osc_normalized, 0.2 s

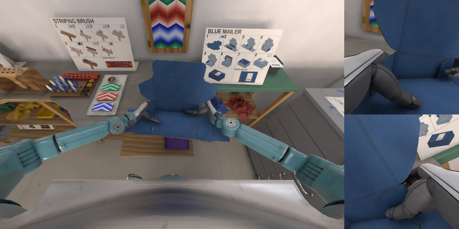R 510 -103 37, 27 91 -31, 96 -29 0, 66, tips 15 5 124, 21 86 125, 4 86 125. L 471 71 21, 5 -86 -51, -98 5 -19, 87, tips 19 4 125, 21 -98 125, 4 -97 125. Base. Head 0 57. Camera 126 0 540, 54 0 -84, 0 -100 0

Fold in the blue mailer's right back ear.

[-0.086, -0.026, 0.013, 0.001, 0.000, 0.116, -0.28, 0.001, 0.008, 0.005, 0.000, 0.000, 0.000, 0.000, 0.000, 0.000, 0.000, 0.000, 0.000, 0.000, 0.000, 0.000, -0.77, 0.000, 0.000, 0.000, 0.000, 0.000, 0.000, 0.000, 0.000, 0.000, 0.000, 0.000, 0.000, 0.000, 0.000]
